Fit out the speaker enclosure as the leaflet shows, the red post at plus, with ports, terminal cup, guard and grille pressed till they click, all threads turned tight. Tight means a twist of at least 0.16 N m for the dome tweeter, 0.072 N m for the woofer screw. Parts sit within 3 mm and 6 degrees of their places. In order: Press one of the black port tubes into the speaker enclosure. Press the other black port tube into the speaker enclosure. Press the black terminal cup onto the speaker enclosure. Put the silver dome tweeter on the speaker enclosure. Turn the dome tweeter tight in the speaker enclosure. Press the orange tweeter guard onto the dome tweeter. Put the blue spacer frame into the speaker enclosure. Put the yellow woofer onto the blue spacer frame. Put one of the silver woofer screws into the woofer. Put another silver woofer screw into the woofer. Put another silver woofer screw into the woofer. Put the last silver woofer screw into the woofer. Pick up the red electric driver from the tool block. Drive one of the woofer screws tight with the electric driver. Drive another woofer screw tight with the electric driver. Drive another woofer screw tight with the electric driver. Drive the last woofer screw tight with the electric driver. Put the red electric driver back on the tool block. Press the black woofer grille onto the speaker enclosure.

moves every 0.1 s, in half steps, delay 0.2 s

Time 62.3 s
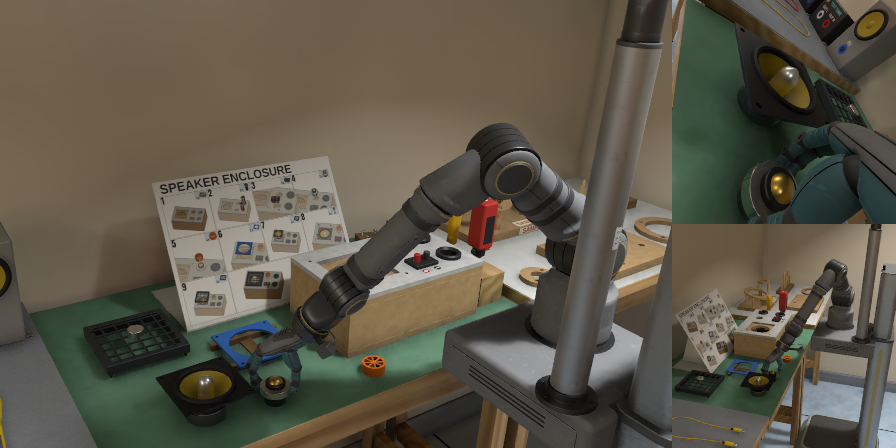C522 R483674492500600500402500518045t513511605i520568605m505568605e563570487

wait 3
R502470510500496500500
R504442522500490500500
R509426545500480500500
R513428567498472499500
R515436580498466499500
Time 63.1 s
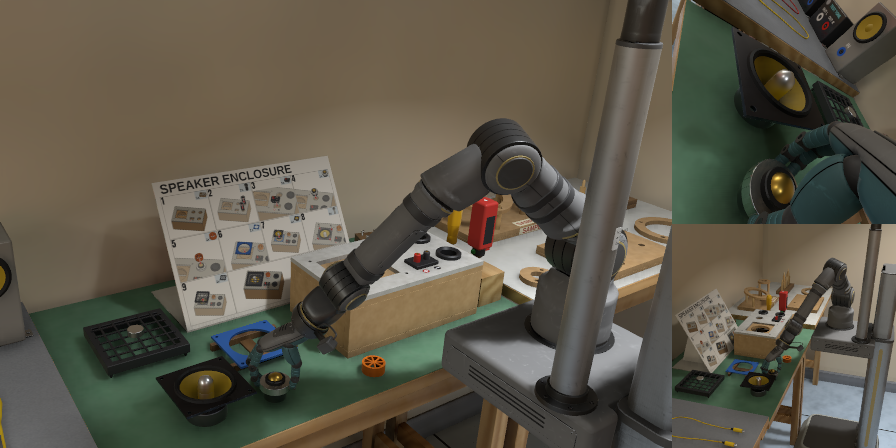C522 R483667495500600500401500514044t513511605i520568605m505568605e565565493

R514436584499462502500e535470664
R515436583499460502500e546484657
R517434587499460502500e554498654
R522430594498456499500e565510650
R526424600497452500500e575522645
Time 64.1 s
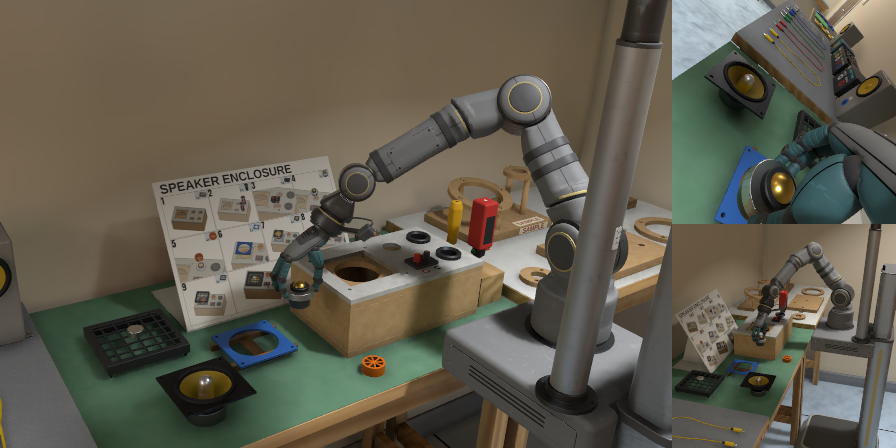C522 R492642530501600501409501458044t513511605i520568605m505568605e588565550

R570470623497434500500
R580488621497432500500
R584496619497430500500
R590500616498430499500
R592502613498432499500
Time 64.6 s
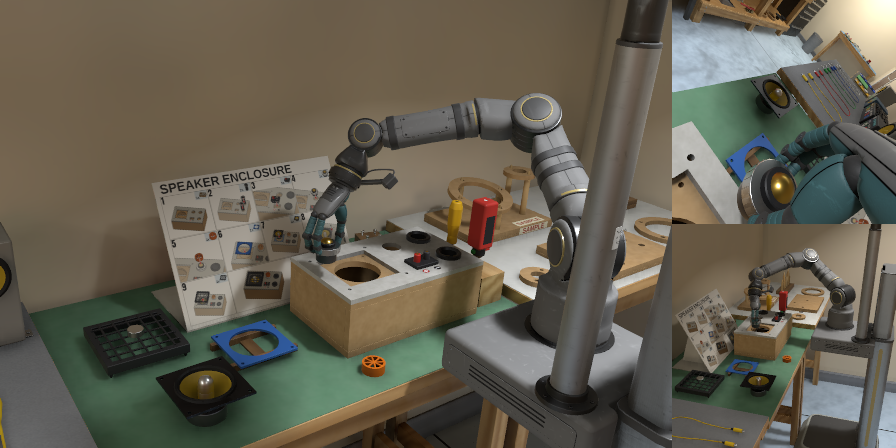C522 R507634556499600501441500419044t513511605i520568605m505568605e596577564

R598502607498432499500
R602502602498432499500
R606504598498432499500
R601512588500438497500
R579528567498452499500
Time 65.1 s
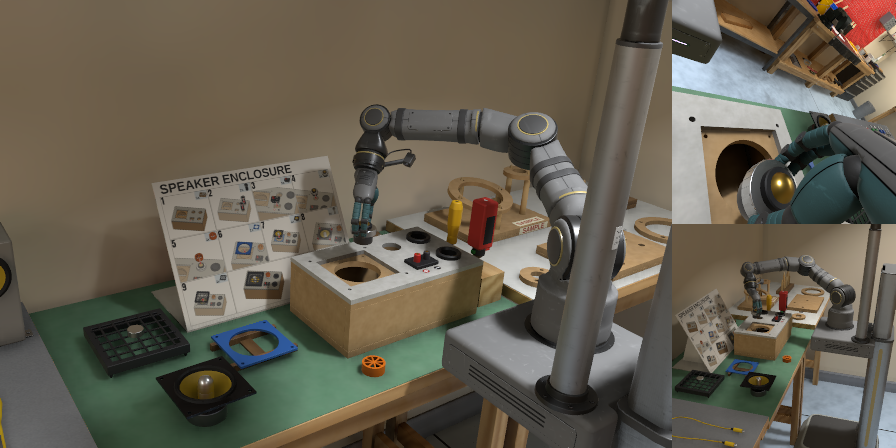C522 R524634576499600500480500402044t513511605i520568605m505568605e597586568

R554538545498468499500
R528534522
hold
hold
hold
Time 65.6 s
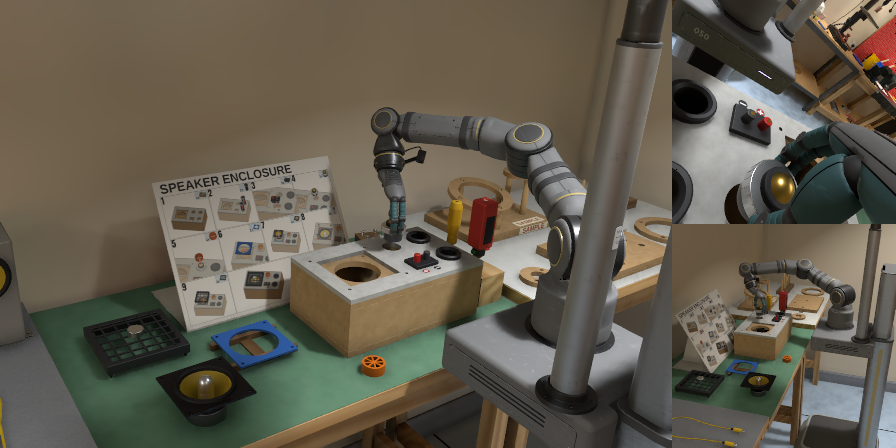C522 R537639588499600499507499400044t513511605i520568605m505568605e597590570

hold
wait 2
R501498498e503506503
hold
hold
R501498498
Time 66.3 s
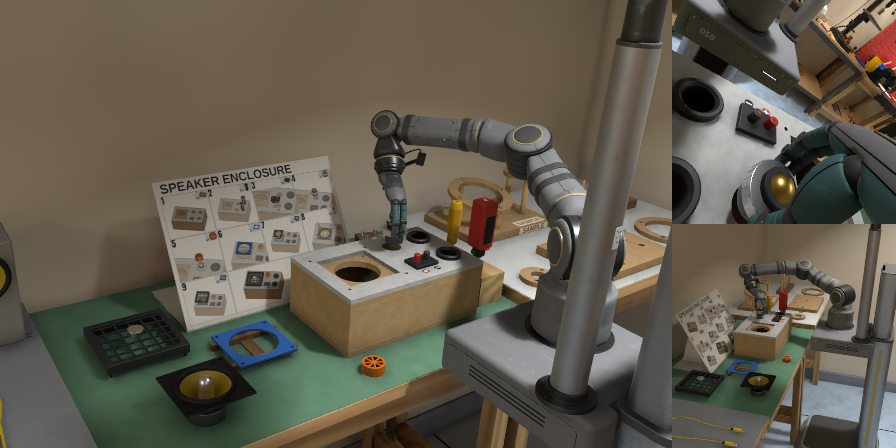C522 R537640587500600499508499400044t513511605i520568605m505568605e597590570

hold
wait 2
R494506500
R492514501502500501500
R492524501
R496528499
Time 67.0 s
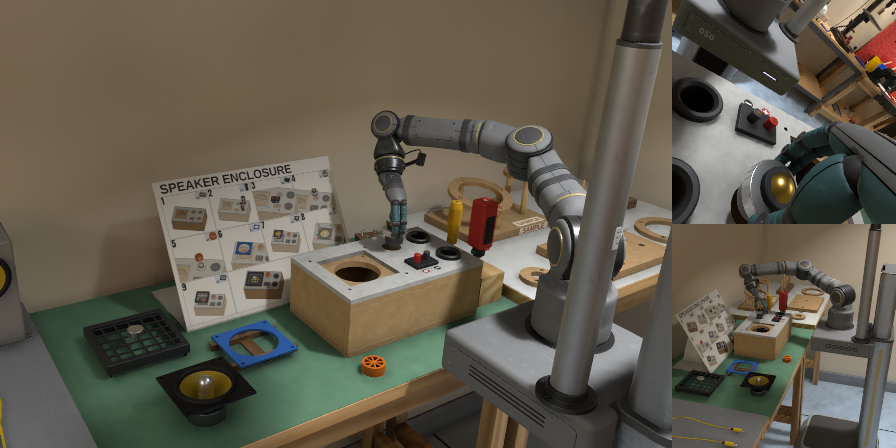C522 R537640587500600500508500400044t513511605i520568605m505568605e597591571

R498530499
R500528500
R500520500
hold
R500504500
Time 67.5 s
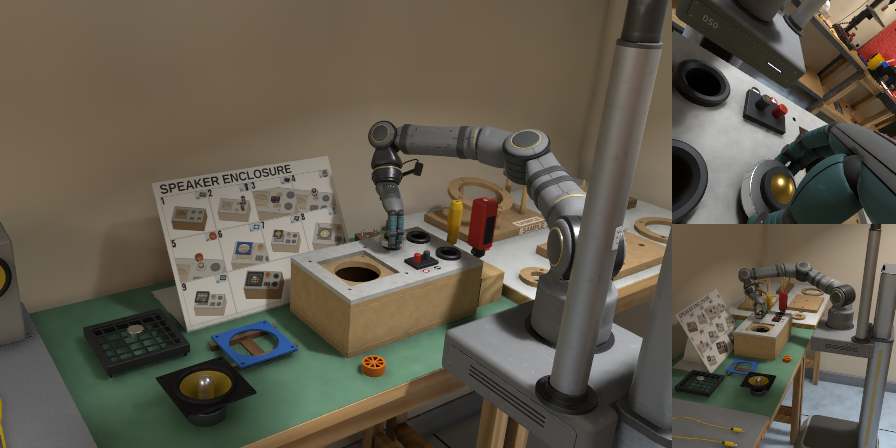C522 R536646587499600500508500400044t514511605i520568605m505568605e597593571

hold
hold
R500502500501526498500
R500502500500554497500
R500500500500588497500
R500500500500610500500
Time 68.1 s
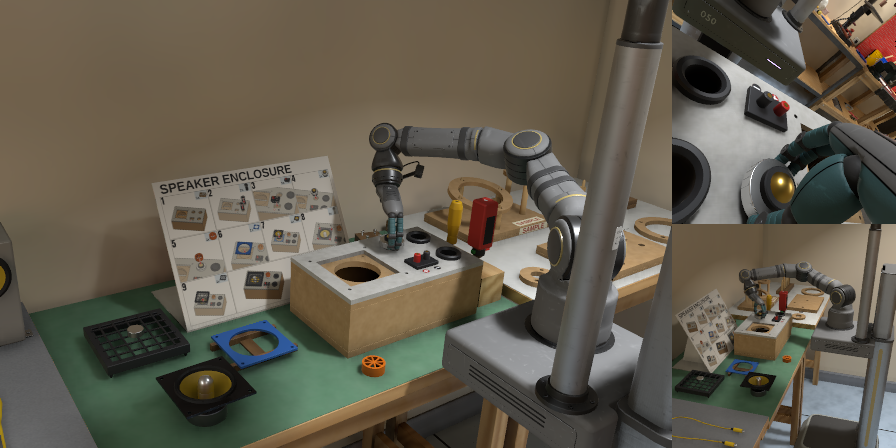C522 R536647587500600501491501400044t513511605i521568605m505568605e599592571

R500500500500626500500e612454481
R500500500499634502500
R498500499499638502500
R498500499499638502500
R498500499499636502500
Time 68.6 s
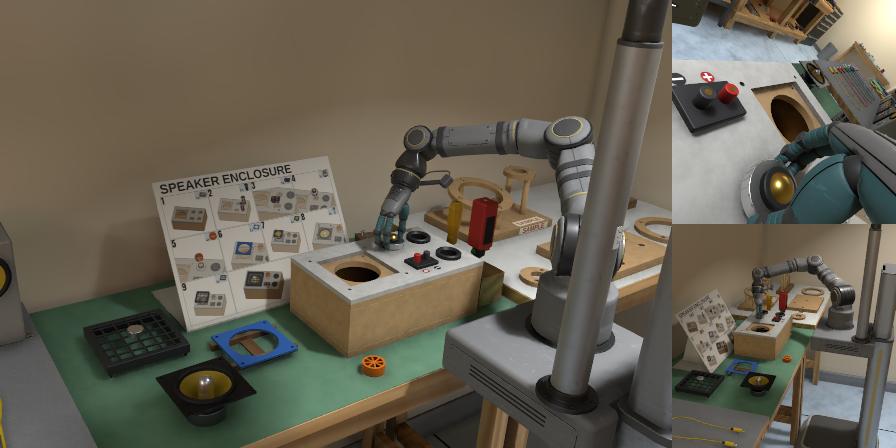C522 R536647587501600501423501436044t513511605i521567605m505568605e619582567

R498500499499632502500t501528493i497487498m500488497
R497500500502626501500
R499502502500618500500
R499502502501604498500
R500502503500590500500
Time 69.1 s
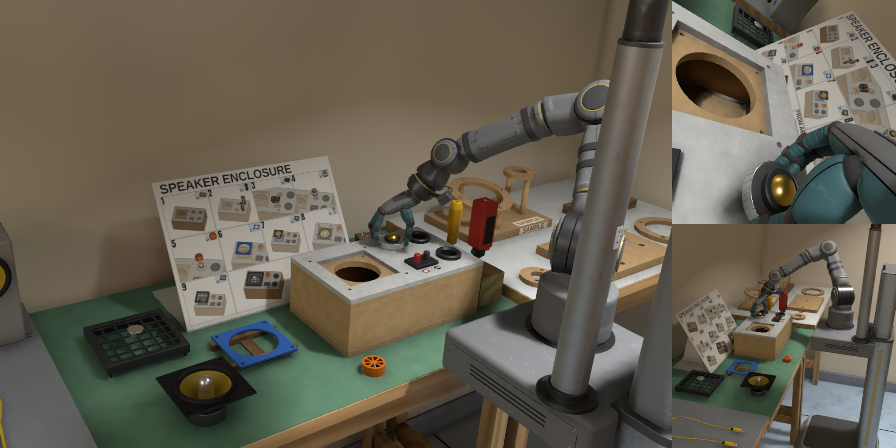C522 R536647587501600500403501522044t511510604i519567605m505568605e619560548

R500502503503578500500t505527494
R500502503503566500500
R500500500503556500500e430484431
R500500500500550500500
R500500500500552500500
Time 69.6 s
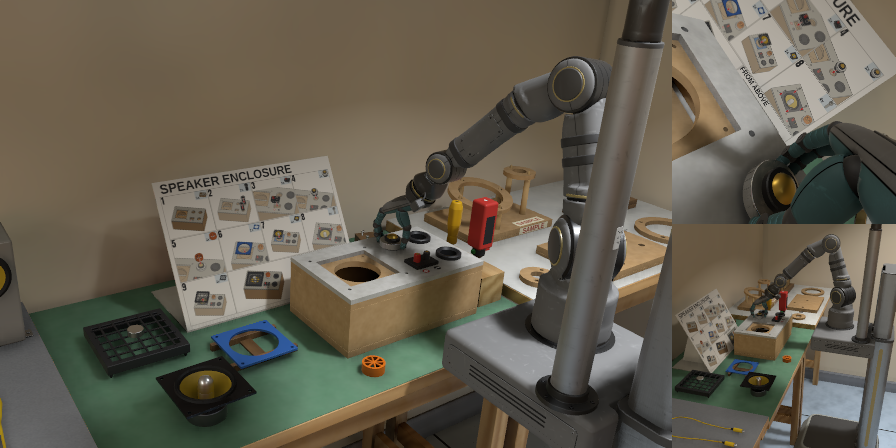C522 R536647587500600500429500570044t512511604i519567605m505568605e600550529

R499500502500560500500
R499498502501572498500
R500498503503586497500
R500498503503600497500
R500498503503614497500
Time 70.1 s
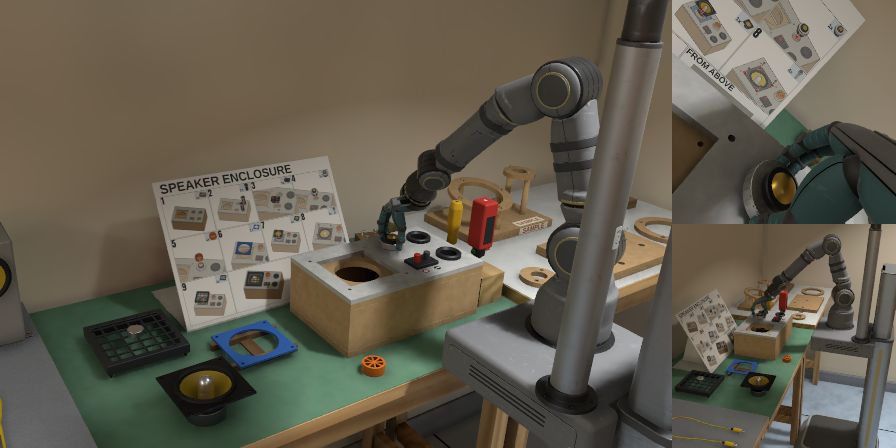C522 R536647587499600499473501596044t513511604i519568605m505568605e592550522

R499498502503624497500
R499498502501630498500
R499498502501634498500
R500498500500636500500
R500498500500636500500
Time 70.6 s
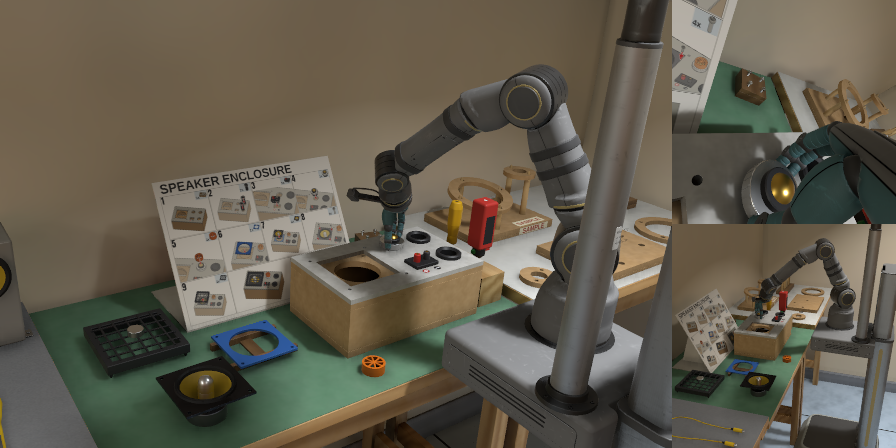C522 R536647587500600500557500582044t513511604i519568605m505568605e578556524

R500498500500634500500
R498498499500632500500t501523495i499488498m500489497
R498498499500620500500t500510499i500495499m500495499
R498498499500604500500t500499500i500501500m500501500
R500498500500572500500
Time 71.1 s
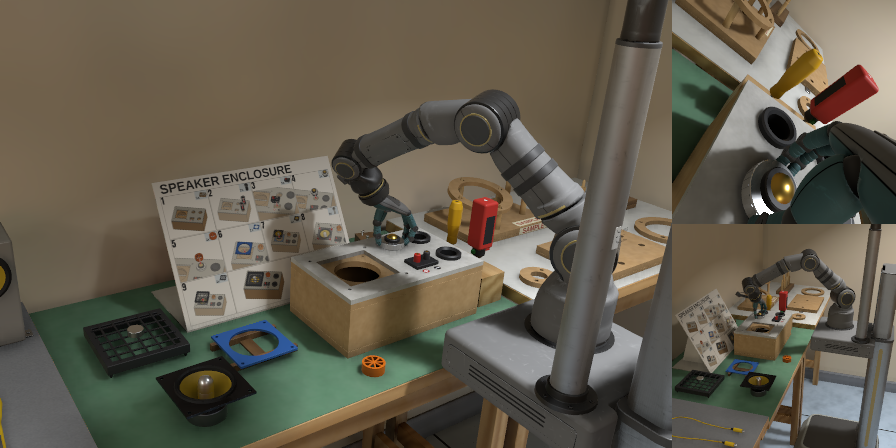C522 R536647587500600501599500511045t513511604i519568605m506568605e564569533

R500498500t500498500i499501500m500501500
Rt500498500i499501500m500501500
Rt500495500i500504500m500504500
Rt500491500i500509500m500509500
Rt500494500i501508500m500507500
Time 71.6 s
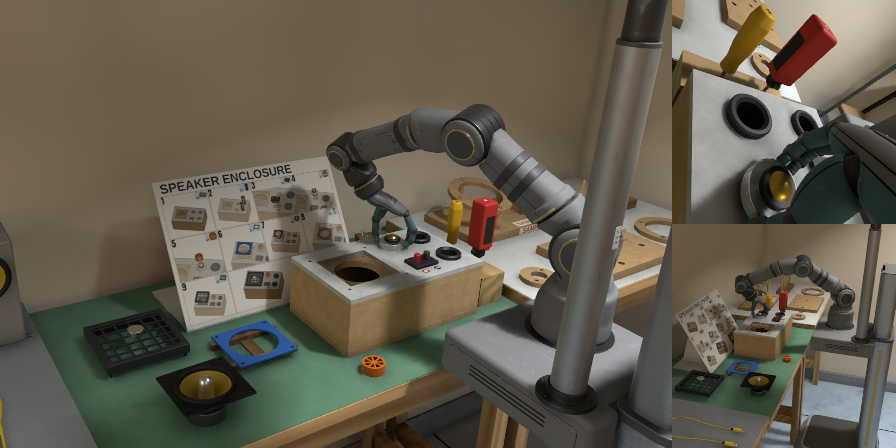C522 R536646587500600501598500480052t513507604i519572605m506572605e562574537

Ri501503500m500502500
R502500501498490499500i501499500
R502500501500466500500i500498500
R502502501500436500500
R503500500500406500500i500499500
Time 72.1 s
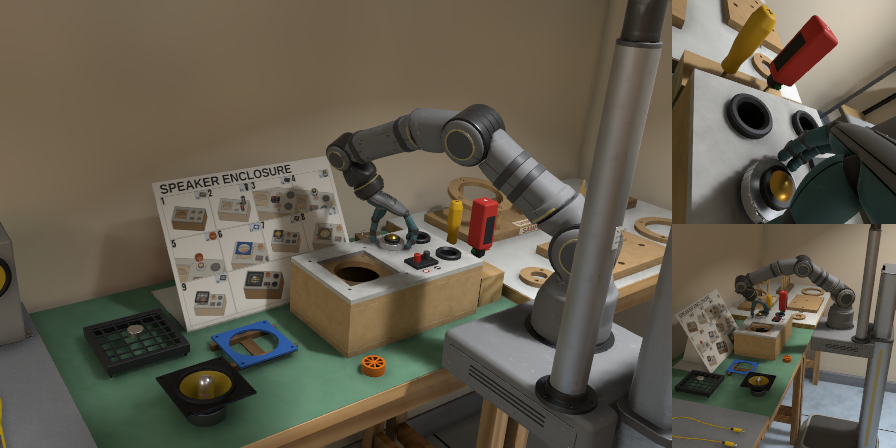C522 R536647587500600500599500485063t513502604i520577605m506577605e562574537

R503500500500384500500
R502498501500372500500
R502498501500366500500
R502498501500364500500
R500500500500364500500
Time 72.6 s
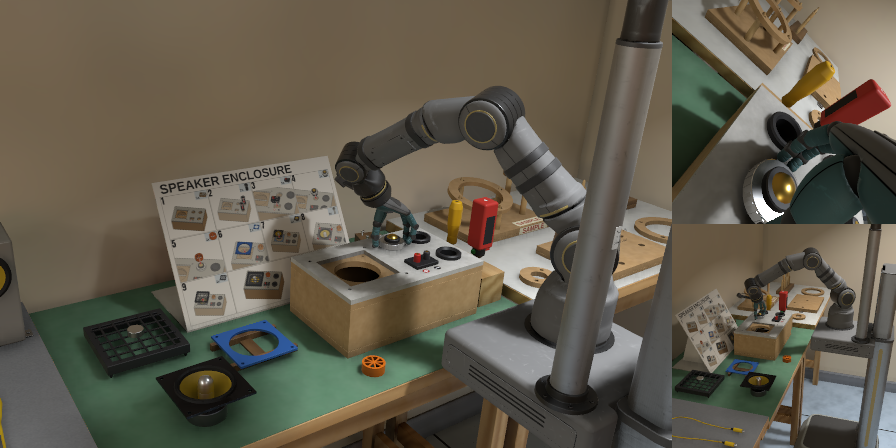C522 R536647588500600500581500558062t513502604i520577605m506577605e570562527

R500500500500366500500
R500500500500368500500
R501500498500374500500
R501500498500384500500
R501500498500398500500
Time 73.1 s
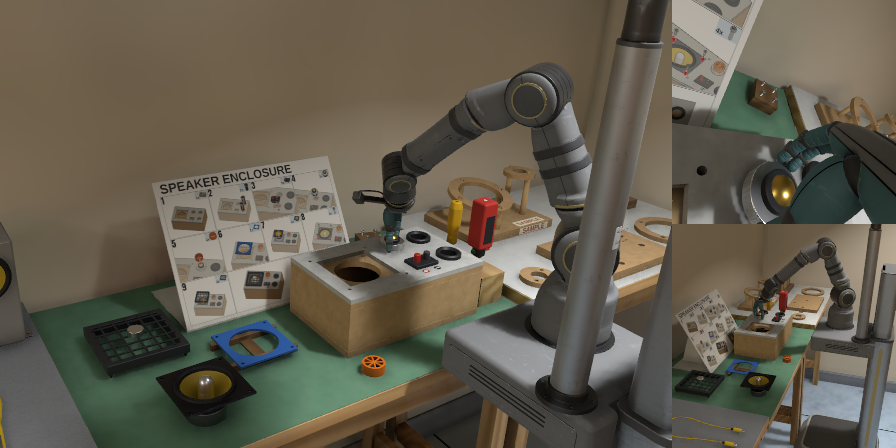C522 R536647587500600500492500600062t513502604i520577605m506577605e586551521

R500500500497410500500
R502500501499426502500
R500498503499438502500
R500498503502446501500
R500500503500450500500
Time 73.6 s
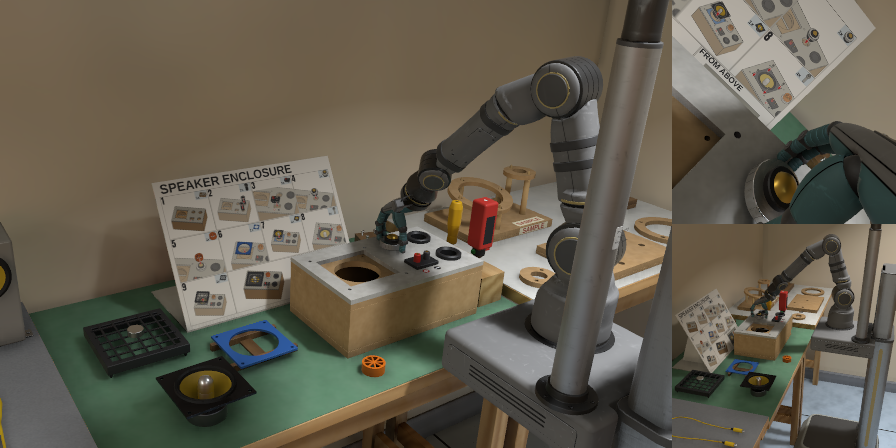C522 R536647587500600500442501581062t513502604i520577605m506577605e595549524

R500500503500444500500
R499498502499438502500e571520570
R499496502500428503500
R497496503500414503500
R499494504500400503500
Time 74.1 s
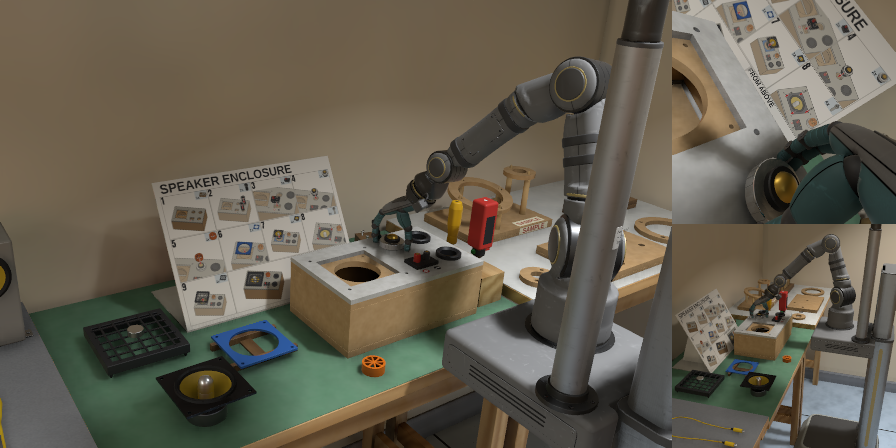C522 R536647587501600500412501547062t513502604i520577605m506577605e607552536

R500494503500386503500
R502496504499376502500
R503498503499370502500
R503500503500366500500
R502502501500364500500
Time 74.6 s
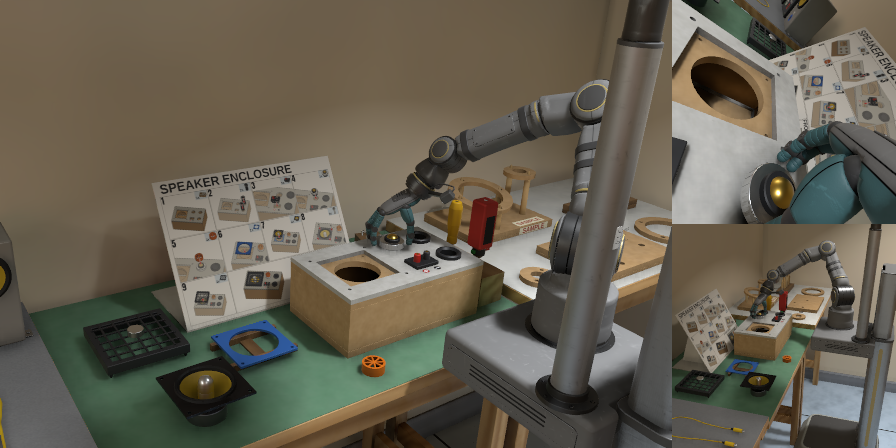C522 R536646587500600500403500476062t513502604i520577605m506577605e621569557

R502502501500364500500
R503502500498364499500
R503502500498368499500t500503500i500498500m500497500
R501500498498382499500t500505500i500495500m500495500
R500500497500400497500t500505500m500495500
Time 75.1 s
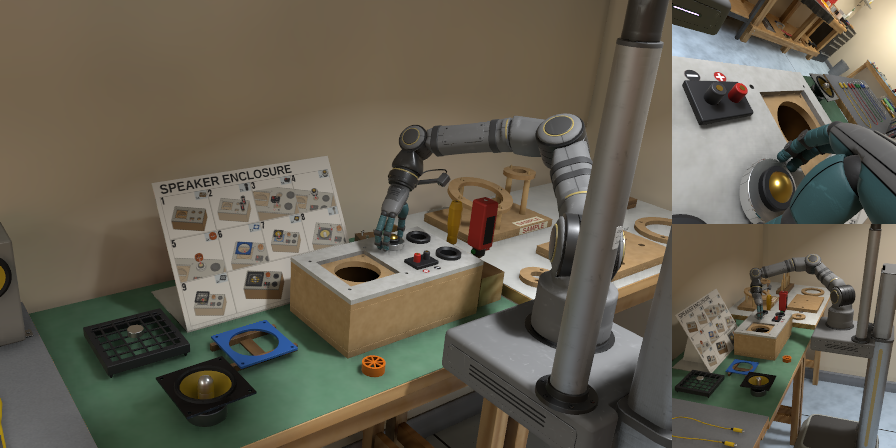C522 R536647588499600500463500407061t513502604i520576605m506576605e607587570

R500498497500434497500t500505500i500495500m500495500
Rt500505500i500495500m500495500
Rt500505500i500495500m500495500
Rt499500500i500495500m500495500
Rt500501500i500499500m500499500
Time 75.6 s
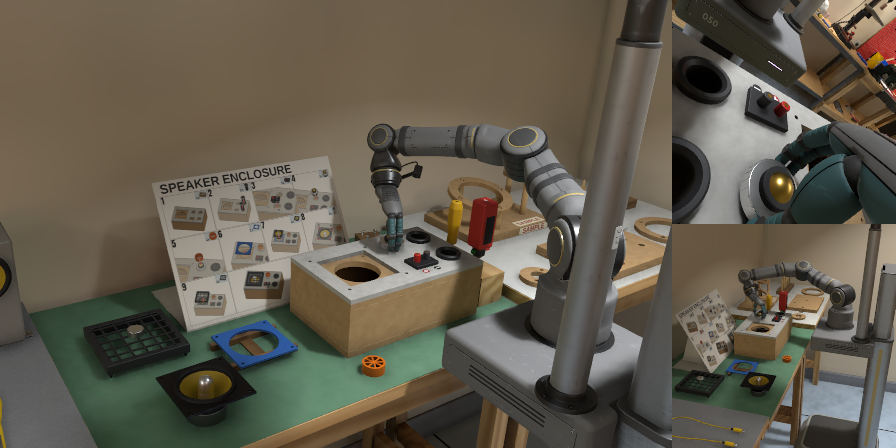C522 R536647587501600500508500400047t513508605i520569605m506568606e595591570

R502500501t500507500i500498500m500498499
R502500501502514501500t500513499i500496500m500495499
R502500501502538501500t501515498i499494499m500494498
R502498501502570501500i499493499
R500498500500598500500t501514498i499492499m500492498
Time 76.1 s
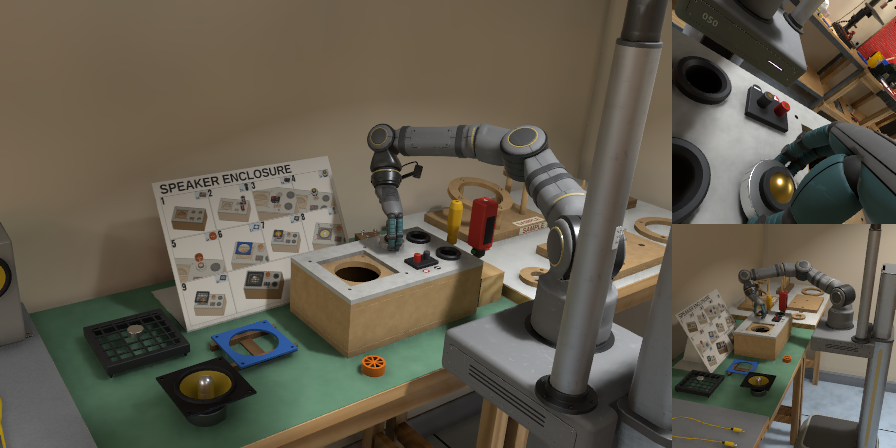C522 R536647587500600501501501400045t512510605i520568605m506568605e597590570

R500498500500618500500
R500498500499630502500
R500498500499636502500
R500498500499638502500
R500498500500636500500
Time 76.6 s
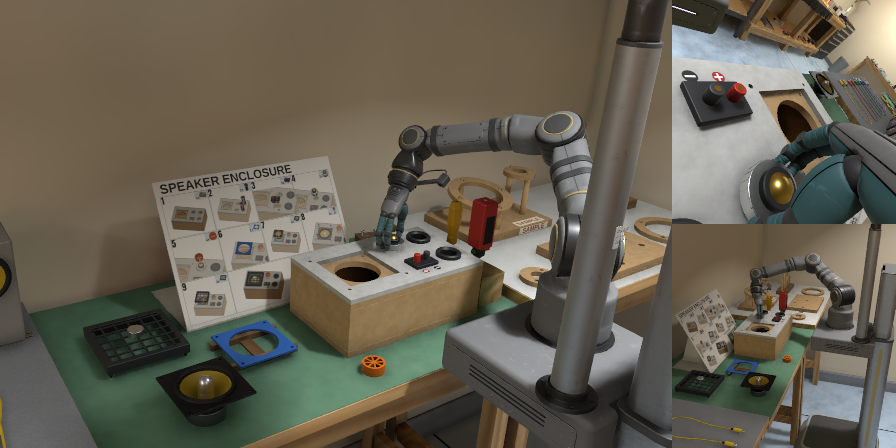C522 R536647587500600501430501429045t512510604i520567605m506567605e615580566

R500498500500634500500t502515498m499493499
R500498500502630501500
R500500500502624501500
R500500500502612501500
R500500500500596500500t504515499
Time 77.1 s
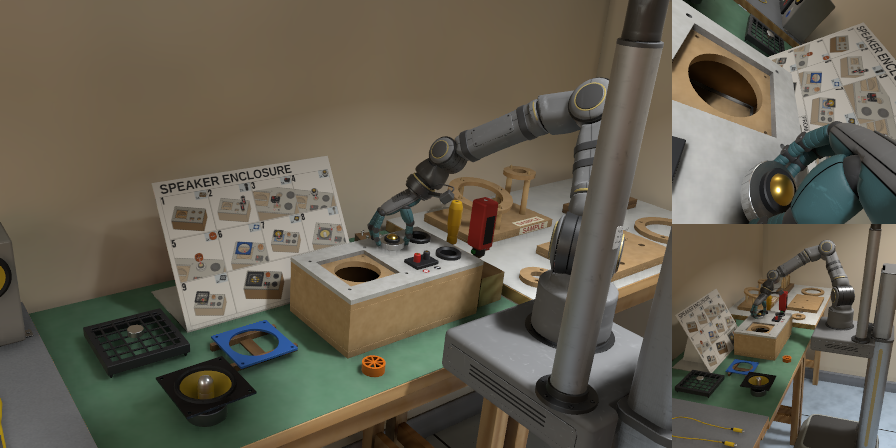C522 R536647587501600500401501514045t512509604i520567605m505567605e617560548

R500500500500582500500
R500500500500568500500
R500500500503558500500
R498500499501550498500e444490443
R498498499501546498500
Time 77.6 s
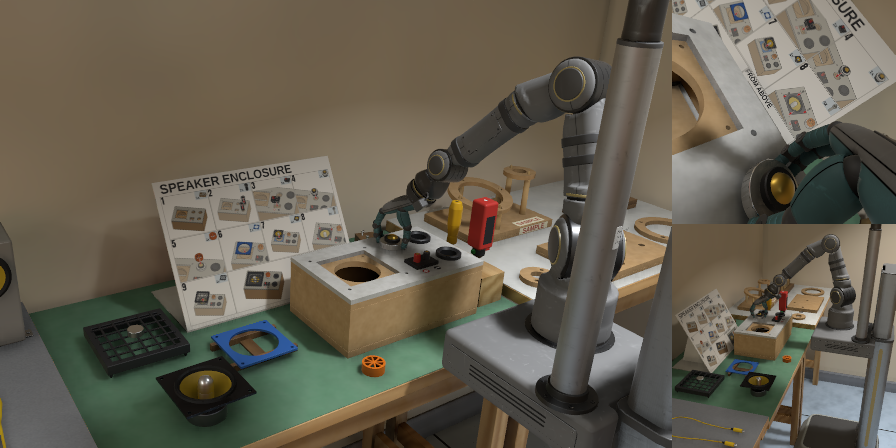C522 R536647587500600500428500570045t513510605i520568605m505567605e601550530

R498500499500548500500
R500498500501556498500
R499498502501564498500
R499498502503576497500e459506480
R499498502503592497500
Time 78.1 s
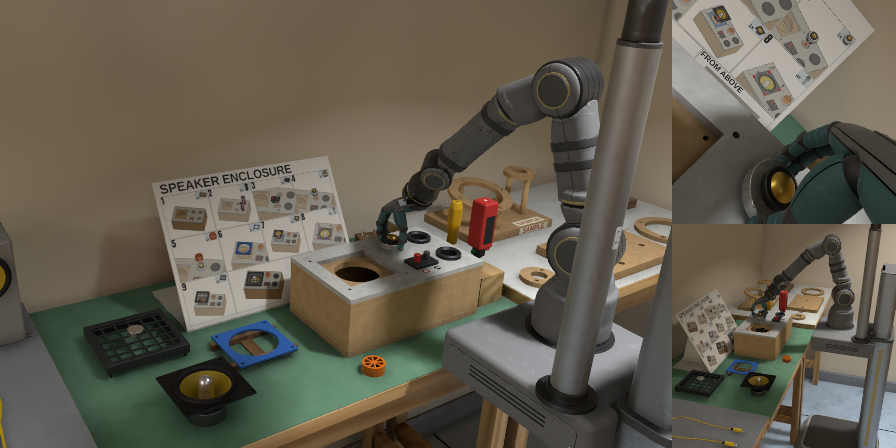C522 R536647587499600499460501591045t513511605i520568605m505568605e592550521

R499498502504608498500
R497498500504620498500
R497498500503630497500
R497498500501634498500
R497498500500636497500
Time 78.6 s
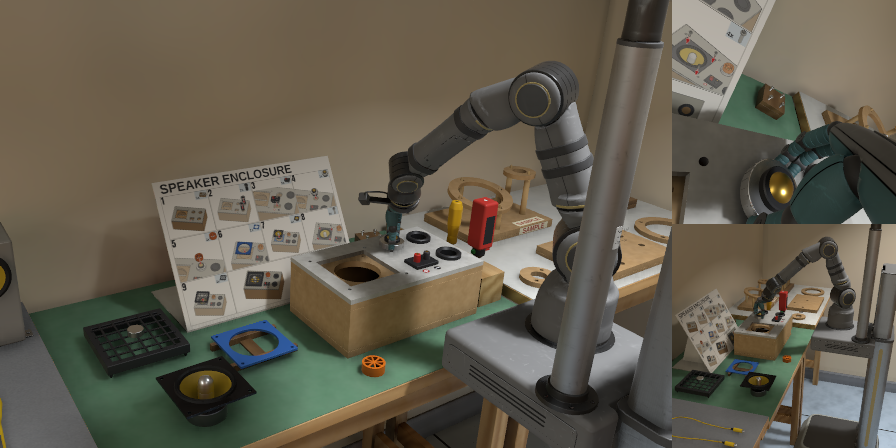C522 R537647587499600500528500596045t514510605i520568605m505567605e580553520

R497498500500636497500
R497498500500636497500
R497498500500632497500t501514498
R497498500500622500500t501507500i499497500m500497500
R497498500498608499500t501500500i500501500m500499500
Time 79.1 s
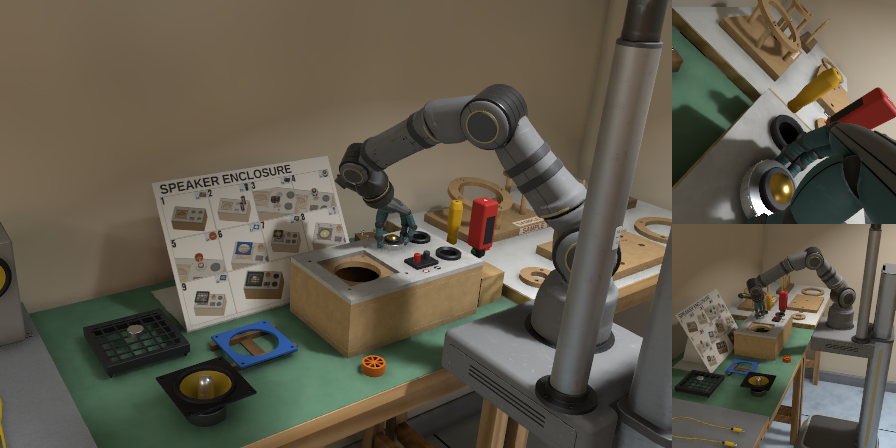C522 R537647587500600501597500524045t513510605i520568605m505567605e565566528

R497498500498580499500t501499500m500501500
R497498500498546499500t501498500i500501500m500501500
Rt501498500i500502500m500502500
Rt500496500i500503500m500503500
Rt500494500i500507500m500508500
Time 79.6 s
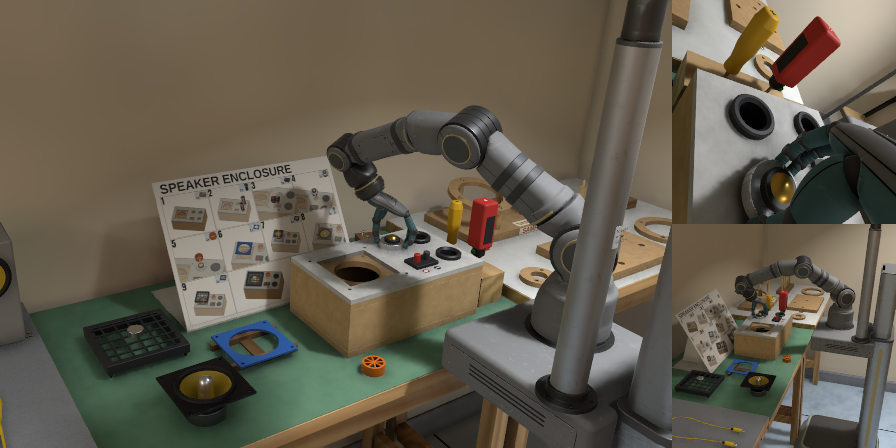C522 R536647587500600500598500480050t513507605i520571605m505570606e560575535

hold
Ri500504500m500504500
R502500501500494500500i500501500
R502500501500472500500
R502500501500442500500
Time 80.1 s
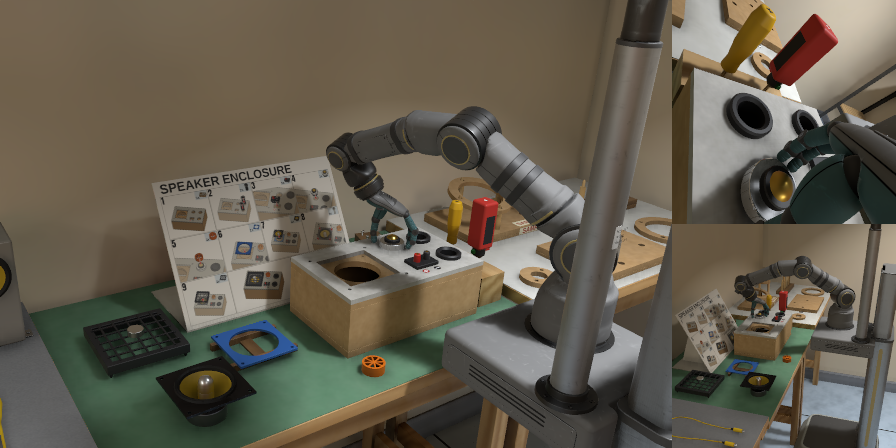C522 R536647587500600500598500480062t513502605i520577605m505577606e560575535

R503500500500412500500
R501500498500388500500
R501500498500374500500
R500498500500366500500
R502498501500364500500t499500500
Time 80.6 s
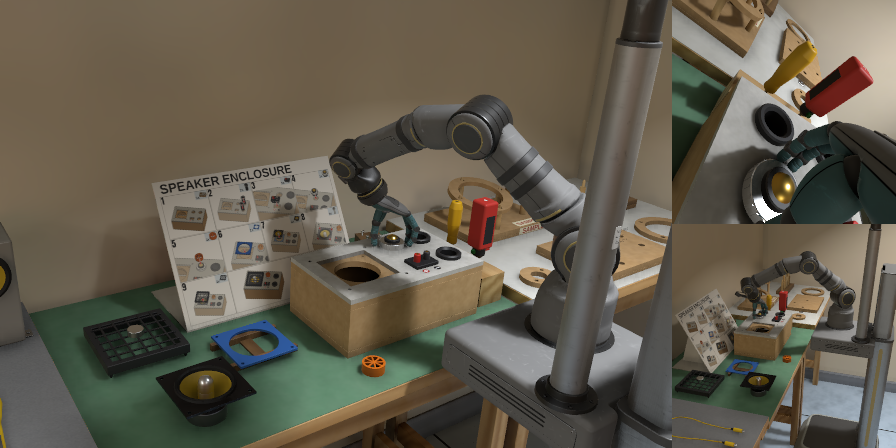C522 R536647587500600500592500538062t513502605i520577605m505577606e565566527

R502498501500364500500
R502500501500364500500
R500500500500368500500
R500500500500374500500
R501500498500382500500
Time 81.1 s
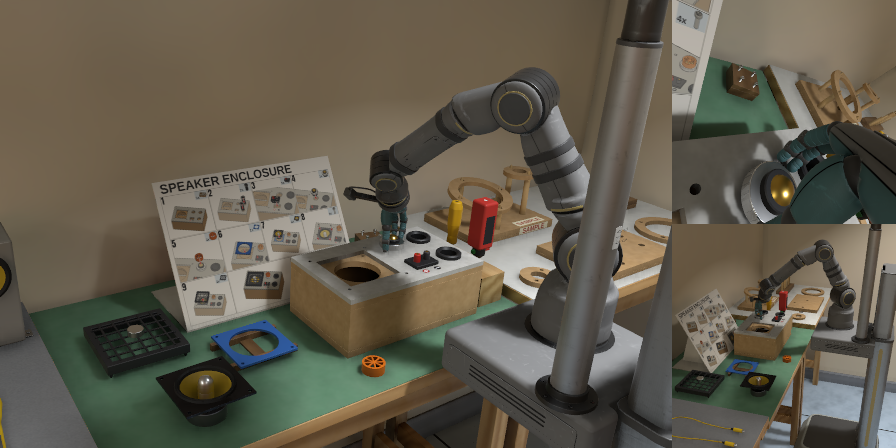C522 R536647588500600500522500598062t512502605i520577605m505577606e581553520

R501500498500396500500
R501500498499410502500
R500500500499424502500
R500500503500436500500
R499500504500446500500
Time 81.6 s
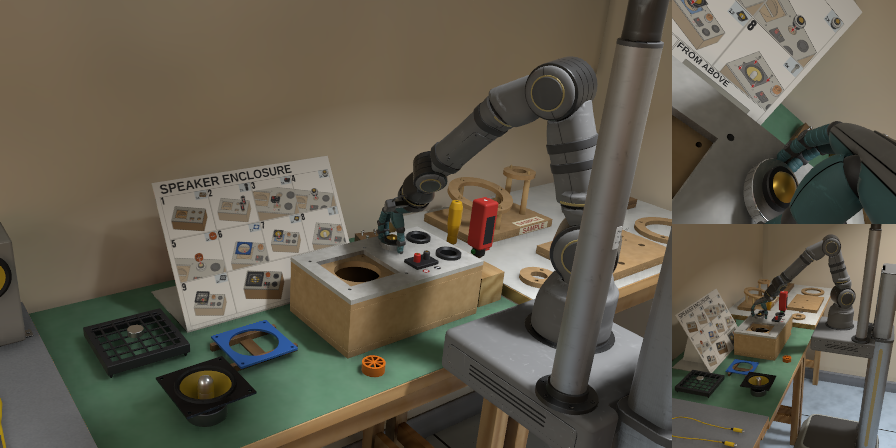C522 R536647587500600499451501587062t512502605i520577605m505577606e592549522

R500500503500452500500
R500498503500450500500e551508550
R500498500499444502500m501500500
R499498502499436502500
R499498502499424502500
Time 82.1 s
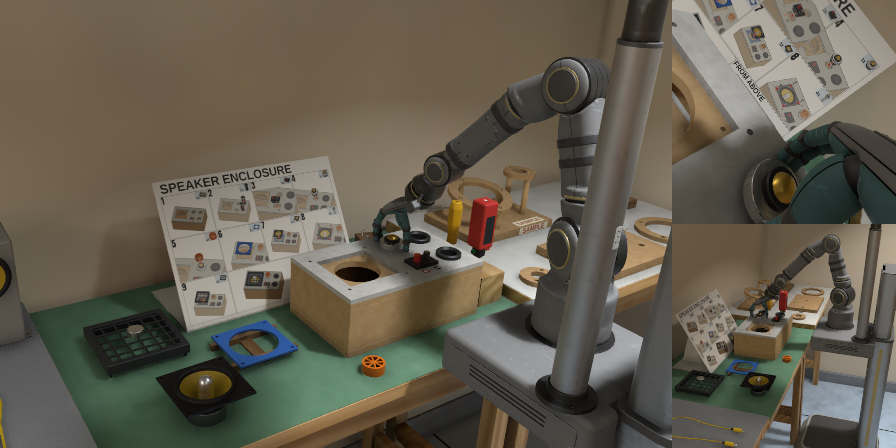C522 R536647587501600500420501561062t512502605i520577605m505577605e601550531

R497496503500410503500m501500500e588554596
R499496504500394503500
R500496503500382503500m500500499
R502498504499372502500
R503498503499368502500
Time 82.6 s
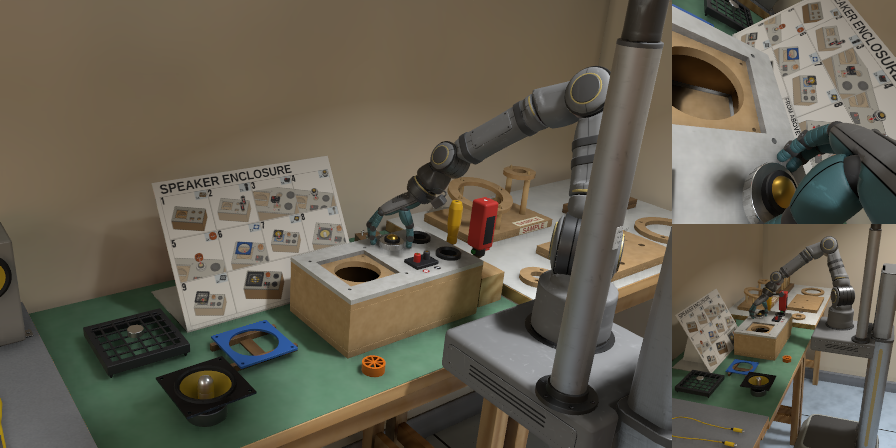C522 R536647587501600501400501505062t512502605i520577605m506577605e618561550

R503500503500366500500m500500501
R503502500500364500500m500500501
R503502500498364499500
R503502500498366499500
R502502501500374497500t500503500i500496500m500495500
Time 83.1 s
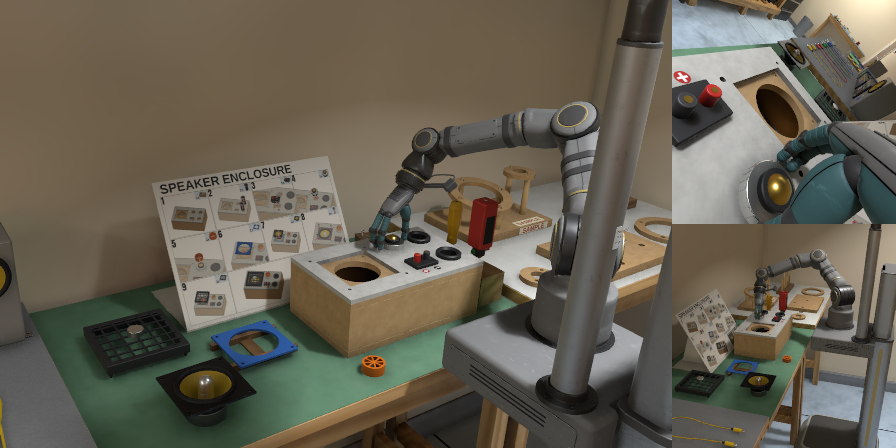C522 R536647587499600501437500422062t512502605i520577605m506577605e613581567

R501500498500388497500
R500498497500412497500t500503500i500496500m500495500
R500498497500446497500t500503500i500496500m500495500
Rt500503500i500496500m500495500
Rt500503500i500495500m500495500
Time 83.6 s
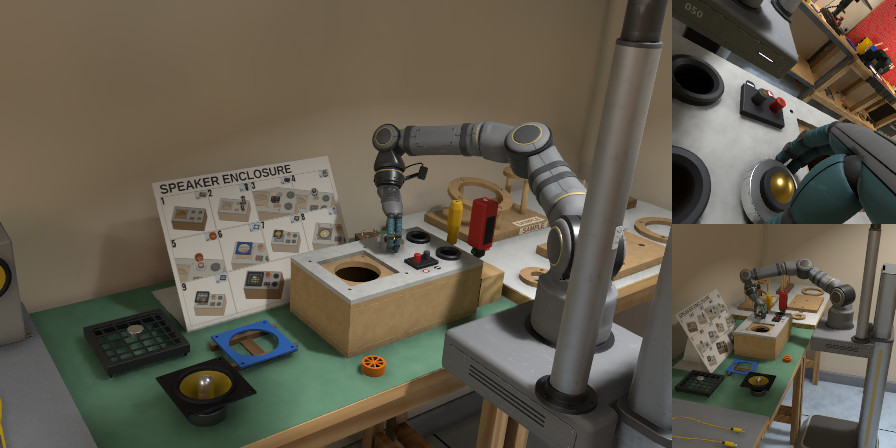C522 R536647587500600500505500400054t513505605i520572605m506571606e596590570

Rt500503500i500495500m500495500
Rt500504500i500495500m500500499
R502498501500504500500t500499500i499500500
R500498503502524501500t500504500i499498500m500497499
R502498501502550501500t501509499i499495499m500493499
R502500501502584501500t501514499i500493499m500491499
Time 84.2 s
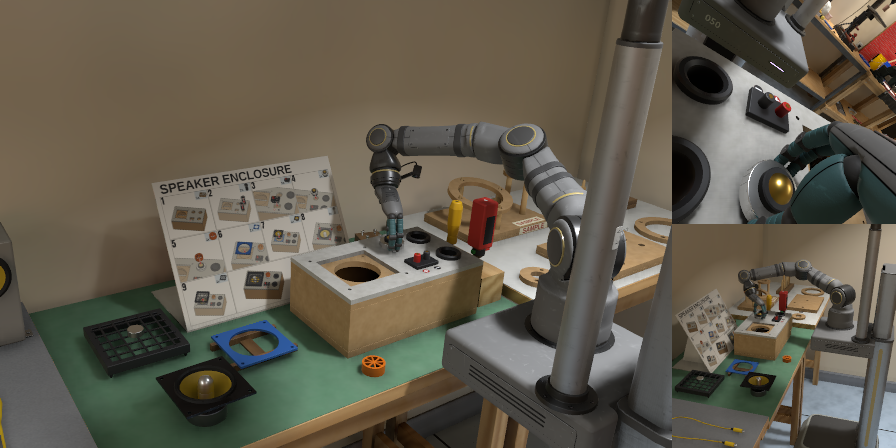C522 R536647587501600500507500400048t512507605i520568606m506568605e595590570

R502500501500608500500t501512499i500493499
R502498501499626502500t501514498i499492499m499491498
R502498501499634502500e600434462
R502498501499638502500
R500498500499638502500
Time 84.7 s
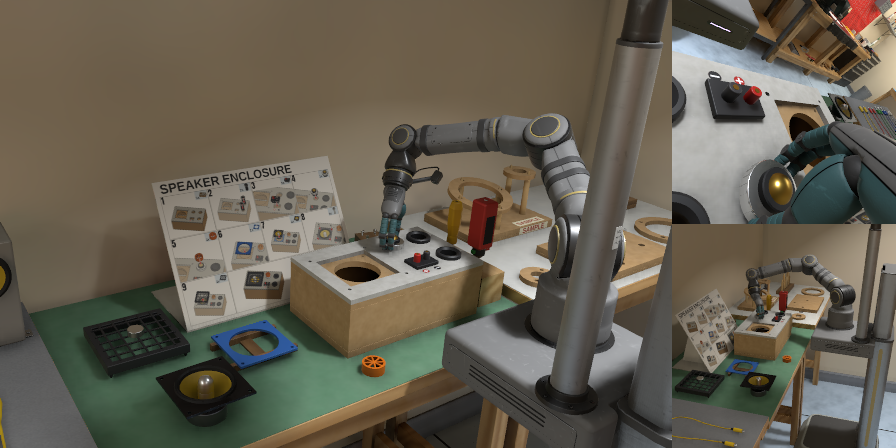C522 R536647587501600501447501415045t512509605i520567605m505567605e612580567

R500498500500636500500
R500498500500634500500
R501500498500628500500
R501500498502622501500
R501500498502606501500
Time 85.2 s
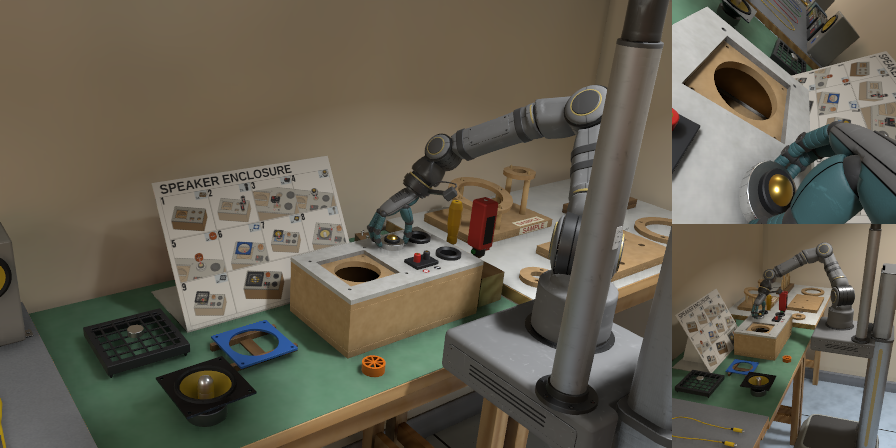C522 R536647587501600500400501503045t511508604i520566605m505566605e618562551

R503500500502592501500
R503500500500578500500
R503500500500566500500t504514499
R501498498500554500500
R501498498500548500500
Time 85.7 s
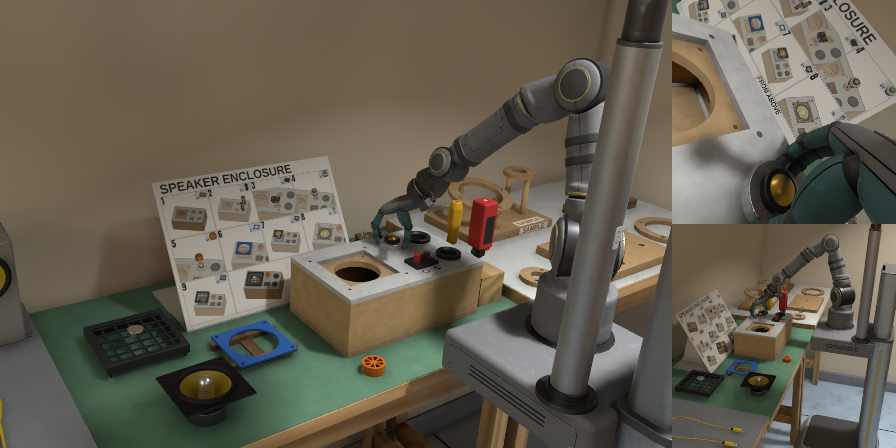C522 R536647587501600500420500559045t511509604i520567605m505566605e602550532

R501498498500544500500e457496455
R501500498501548498500
R501500498501558498500e461502463
R501498498501566498500
R500498500503582500500
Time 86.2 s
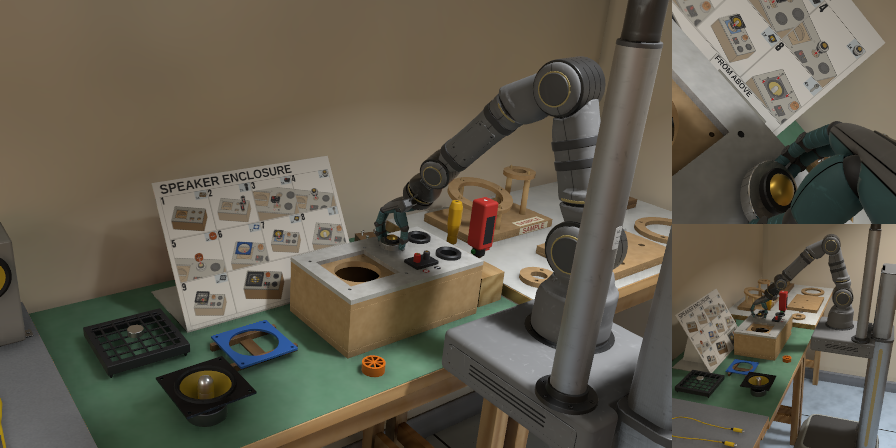C522 R536647587500600499444500583045t512509604i520567605m505567605e592550522

R500498500503596500500
R498498499503612500500
R498498499503624500500
R498498499501632498500
R498498499501636498500
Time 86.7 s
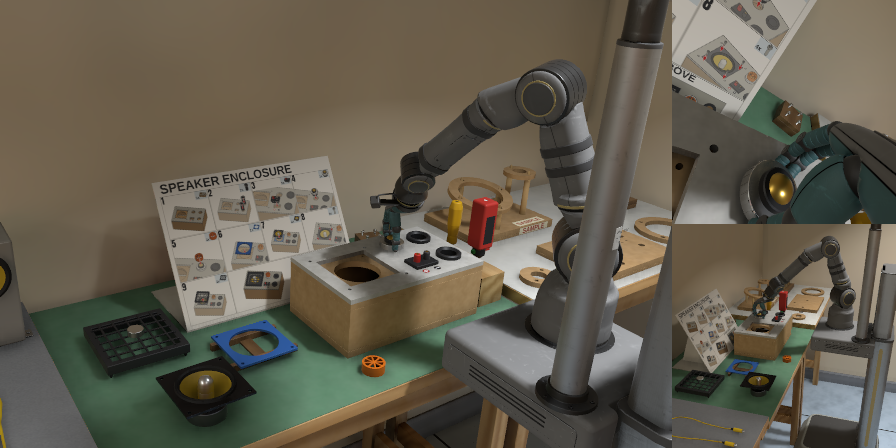C522 R536647587500600500504500600045t512509604i520567605m505567605e582553519

R497498497501638498500
R497498497500638500500
R497498497500636500500
R496498499500632500500t502512499i500494500m501493499
R496498499498620499500t501505500i500497500m500497500
